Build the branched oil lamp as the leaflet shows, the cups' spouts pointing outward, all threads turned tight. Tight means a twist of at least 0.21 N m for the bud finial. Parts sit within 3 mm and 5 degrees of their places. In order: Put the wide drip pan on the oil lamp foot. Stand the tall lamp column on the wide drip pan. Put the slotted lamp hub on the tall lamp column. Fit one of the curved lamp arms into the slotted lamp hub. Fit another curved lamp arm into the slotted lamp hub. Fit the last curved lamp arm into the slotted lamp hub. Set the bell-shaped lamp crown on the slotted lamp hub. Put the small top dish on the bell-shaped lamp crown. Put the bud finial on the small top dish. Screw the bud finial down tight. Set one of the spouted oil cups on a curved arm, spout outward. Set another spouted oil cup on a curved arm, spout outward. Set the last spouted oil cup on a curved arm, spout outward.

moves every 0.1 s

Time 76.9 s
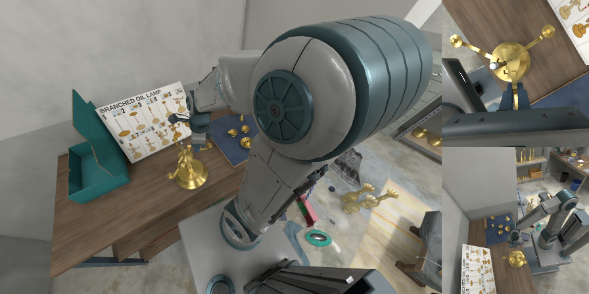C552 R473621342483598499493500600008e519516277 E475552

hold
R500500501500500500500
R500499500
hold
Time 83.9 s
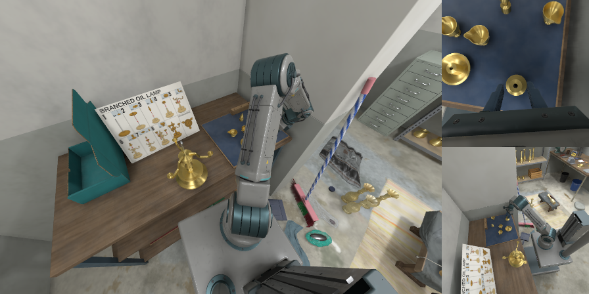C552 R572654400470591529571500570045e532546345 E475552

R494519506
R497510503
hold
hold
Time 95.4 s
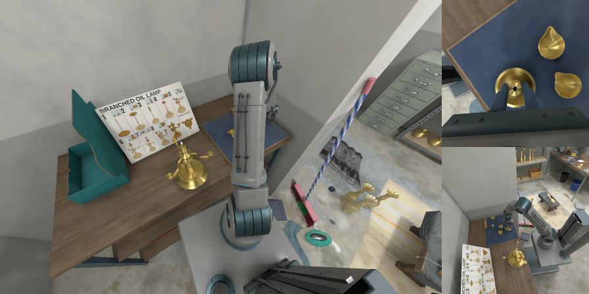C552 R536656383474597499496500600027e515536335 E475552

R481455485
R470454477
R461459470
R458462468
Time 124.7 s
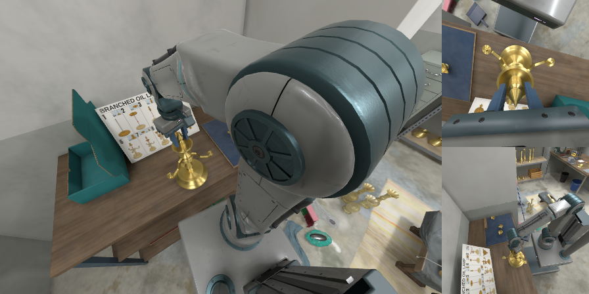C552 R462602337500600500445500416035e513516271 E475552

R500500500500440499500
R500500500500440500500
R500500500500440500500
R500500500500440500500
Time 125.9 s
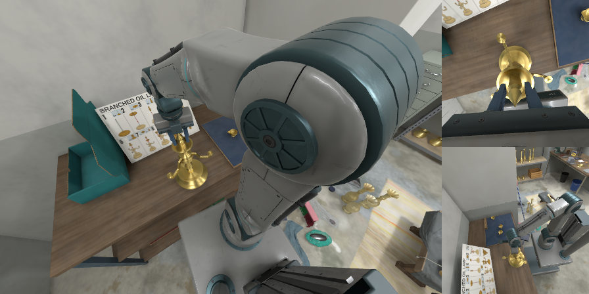C552 R462602337500600500592500540035e515516273 E475552

hold
hold
R500500500500500500465
hold
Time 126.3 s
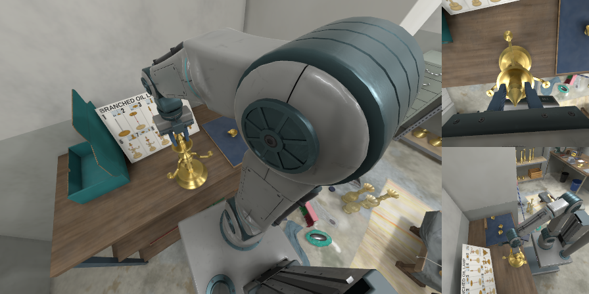C552 R462602337500600500587500550035e515516273 E475552

hold
hold
hold
R501500500500509500500
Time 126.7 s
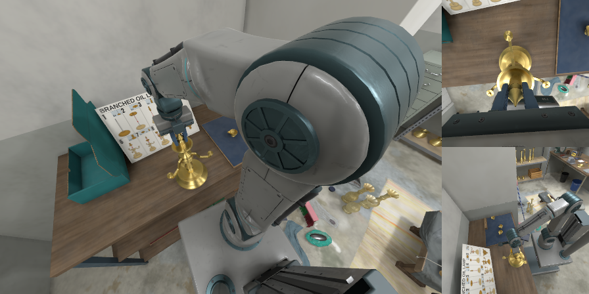C552 R462602337500600500587500549026e515516273 E475552

R501500500500524500500
R501500500500540500500
R501500501500551500500
R501500501500558500500
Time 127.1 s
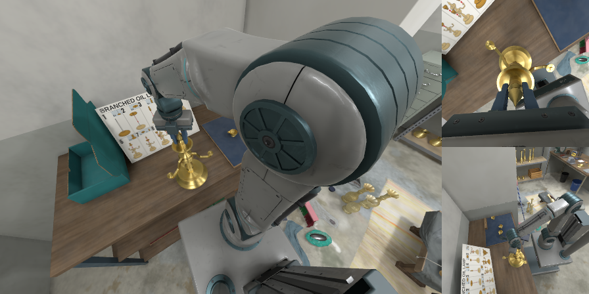C552 R462602337500600500599500489026e515516273 E475552

R501500501500560501500
R501500500501560501500
R501500500501560500500
R501500500500561500500
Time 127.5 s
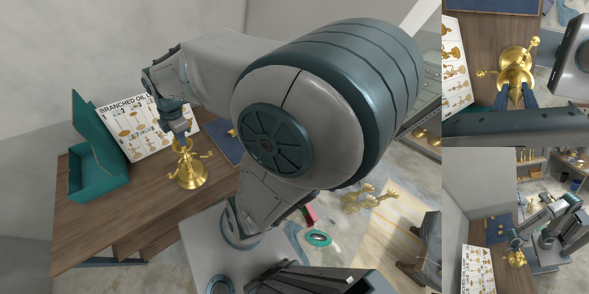C552 R462602337500600500554500416026e514516272 E475552

R501500500500561500500
R501500500500561500500
R501500500500560500500e496500495
R501500500500560501500
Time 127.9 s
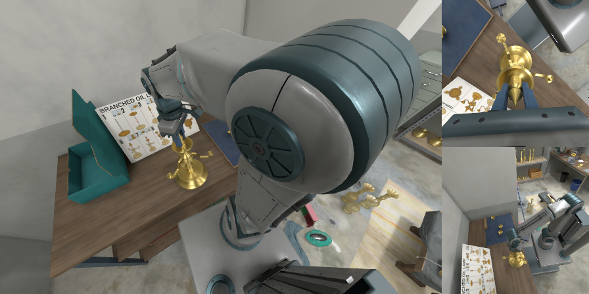C552 R462602337500600500469500405026e513516271 E475552

R501500500500561501500
R501500500500561500500
R501500500500560500500
R501500500500560500500
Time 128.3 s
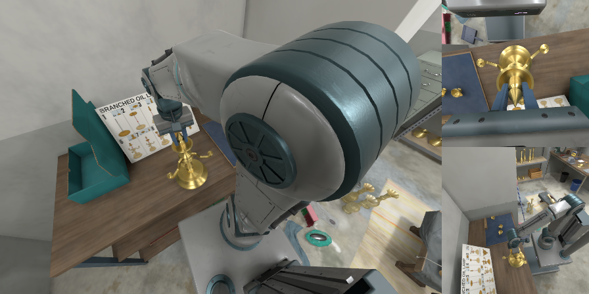C552 R462602337500600500411500454026e512516270 E475552

R501500500500560500500
R501500500500560500500
R501500500500560501500
R501500500500560501500e494501494
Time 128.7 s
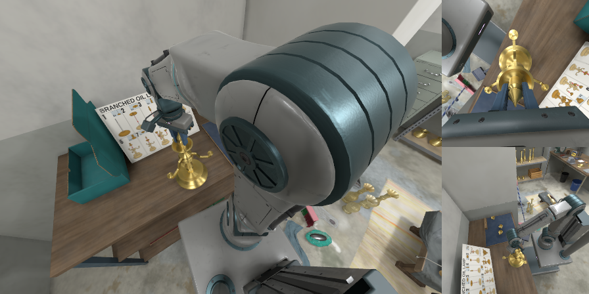C552 R462602337500600500408500540026e511516270 E475552

R501500500500560501500
R501500500500561500500
R501500500500561500500
R501500500501560500500
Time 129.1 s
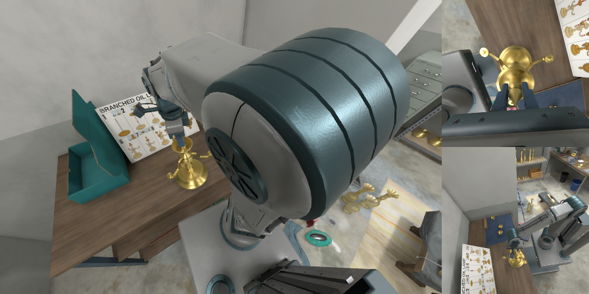C552 R462602337500600500474500596026e508517268 E475552

R501500500501560500500
R501500500501554500500
R501500501501544500500e491502492
R501500501501529500500
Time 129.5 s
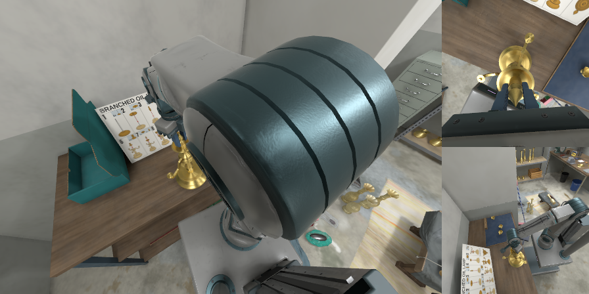C552 R462602337500600500549500587026e506517266 E475552

R501500501500513500500
hold
hold
R500500500500500500500
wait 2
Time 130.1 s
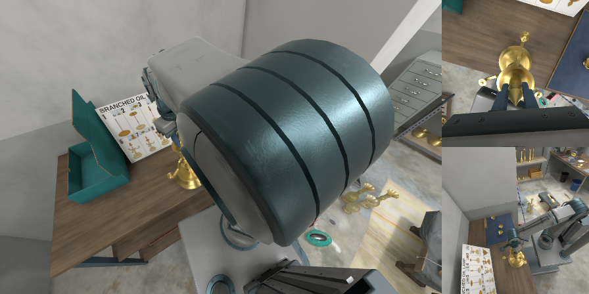C552 R462602337500600500559500580026e505517265 E475552

hold
R501500501500500500510
hold
R500500500500498500500
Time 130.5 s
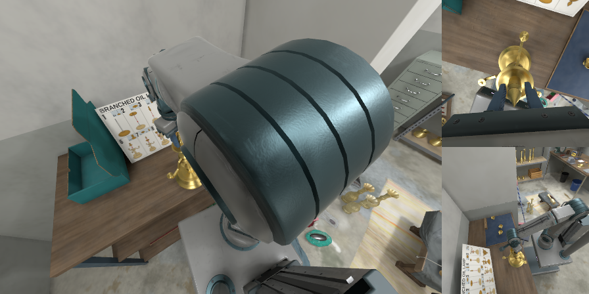C552 R462602337500600500559500581036e505517265 E475552

R500500499500486500500
R500500499500471500500
R501500500500456500500
R501500500500446500500
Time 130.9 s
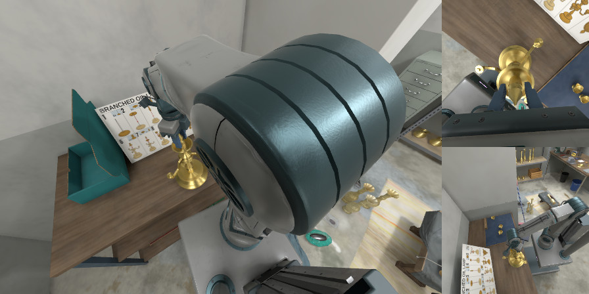C552 R462602337500600500514500599036e507517266 E475552

R500500500500441500500
R500500500500440500500
R500500501500440500500
R500500500500440500500
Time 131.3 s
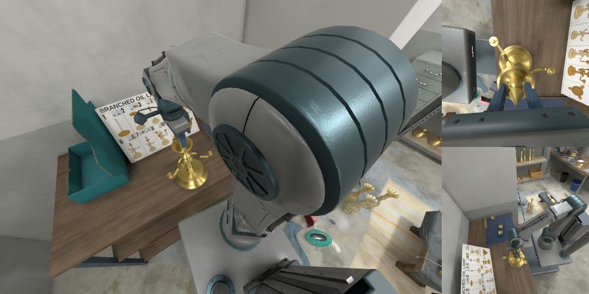C552 R462602337500600500432500574036e510516268 E475552

R500500500500440500500
R500500500500440499500
R500500500500440499500
R500500500500440500500
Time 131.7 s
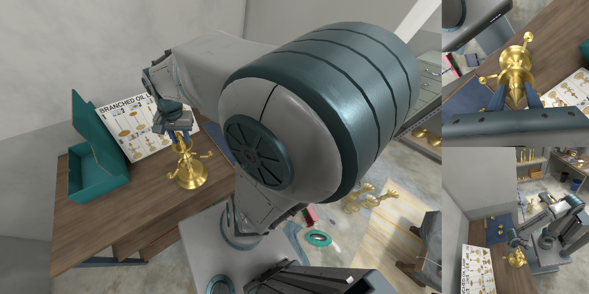C552 R462602337500600500400500505036e511516270 E475552

R500500500500440500500
R500500500500440500500
R500500500500440500500
R500500500500440499500
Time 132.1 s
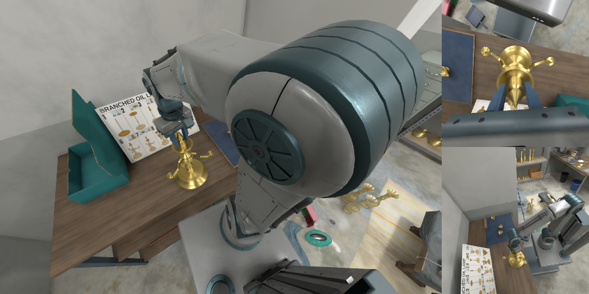C552 R462603337500600500442500419036e513516271 E475552

R500499500500440499500
R500500500500440500500
R501500500500440500500
R501500500500440500500
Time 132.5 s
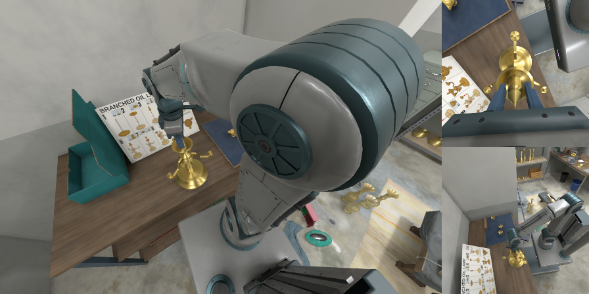C552 R462603337500600500515500401036e514516272 E475552

R500500500500440500500
R500500500500440500500
R500499500501440500500
R500499500501439500500
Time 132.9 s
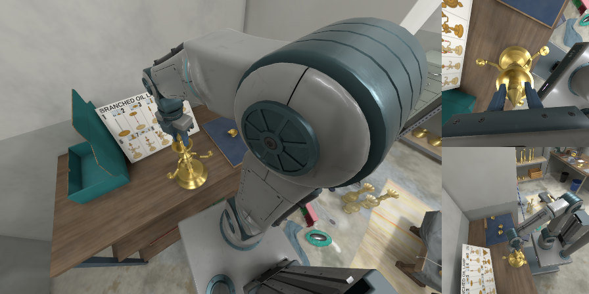C552 R462602337500600500591500459036e515516272 E475552

R500500500500439499500e499500499
R500500500500441499500
R500500501500449500500
R500500500500460500500
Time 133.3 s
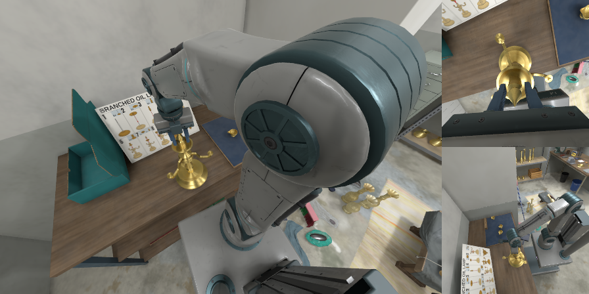C552 R462602337500600500593500538036e515516272 E475552

R500500500500476500500
R500500500
hold
hold
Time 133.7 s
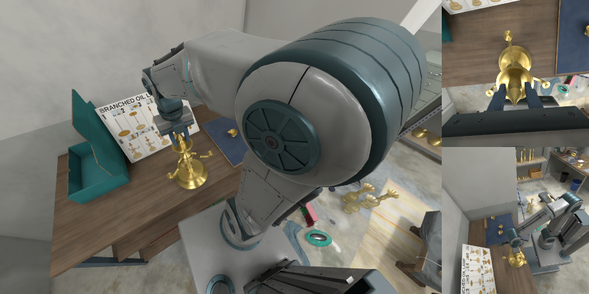C552 R462602337500600500586500550036e515516272 E475552

R500500500500500500464
hold
hold
hold
R500500500500502500500
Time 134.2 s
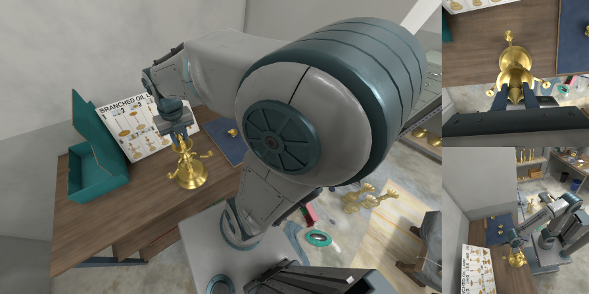C552 R462602337500600500586500550027e515516272 E475552

R500500500500514500500
R500500500500528500500
R500500500500543500500
R501500501500554500500
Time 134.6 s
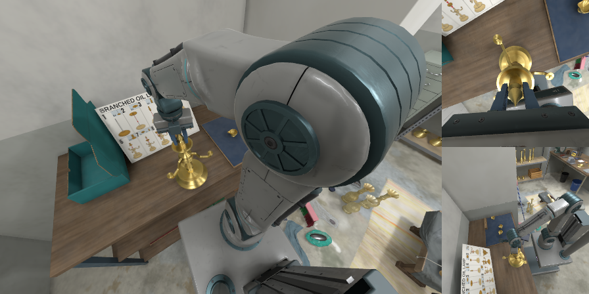C552 R462602337500600500599500514027e515516272 E475552

R501500501500559500500
R501500501500560501500
R501500501500560501500
R501500500500561500500
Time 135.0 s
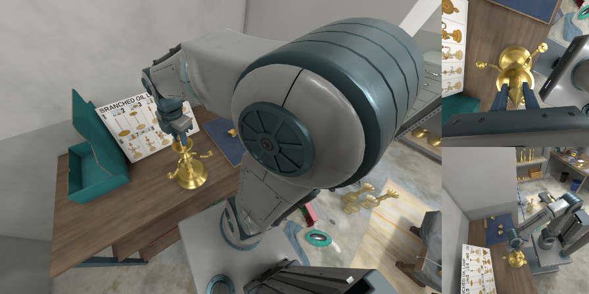C552 R462602337500600500581500442027e514516272 E475552

R501500500500561500500
R502500500500560500500
R502500500500560500500
R502500500500560500500
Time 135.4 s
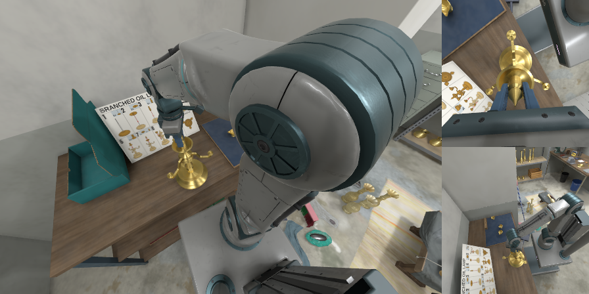C552 R462602337500600500495500400027e514516272 E475552

R502500500500560500500e496500495
R502500500500560500500
R502500499500561500500
R502500499500561500500
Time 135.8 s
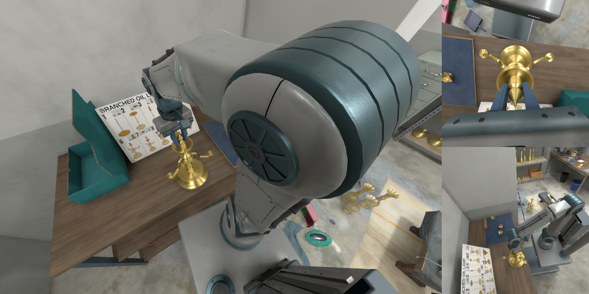C552 R462603337500600500419500441027e512516270 E475552

R502500499500560500500
R501500499500560500500
R501501499500560501500
R501501499500560501500
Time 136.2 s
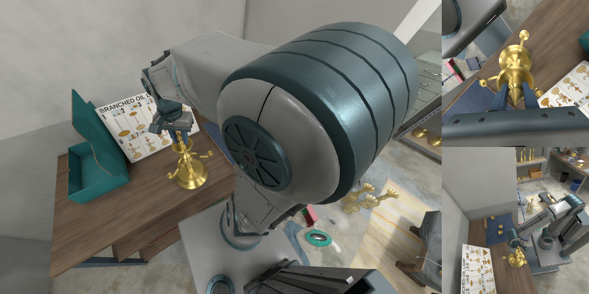C552 R462603337500600501403500525027e511516269 E475552

R501501499500560501500
R501500499499560501500
R501500499500560501500e493501495
R501501499500561500500
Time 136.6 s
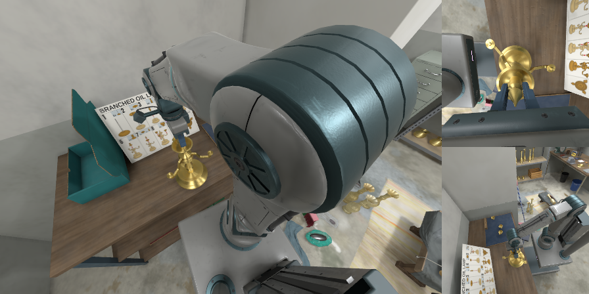C552 R462603337500600500458500591027e509516268 E475552

R500501500500561500500
R500501500500559500500
R500501500500551500500e492502493
R500501500500540500500
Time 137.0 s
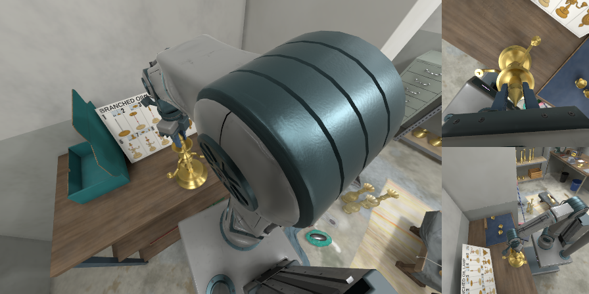C552 R462603337500600500540500592027e506517266 E475552

R500501500500524500500
hold
hold
R500501500500500500500
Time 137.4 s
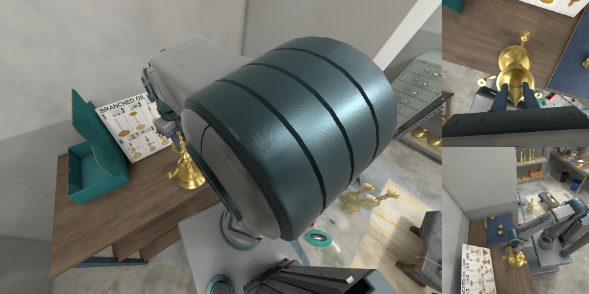C552 R462603337500600500559500581027e505517266 E475552

hold
R500501500500500500510
R501501500500499500508
R501500501500498500500
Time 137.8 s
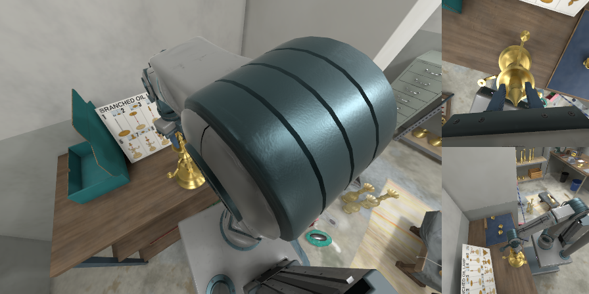C552 R462603337501600500559500581035e505517265 E475552

R500499501500487500500
R500499500500474500500
R500499500500460500500
R500500500500450500500
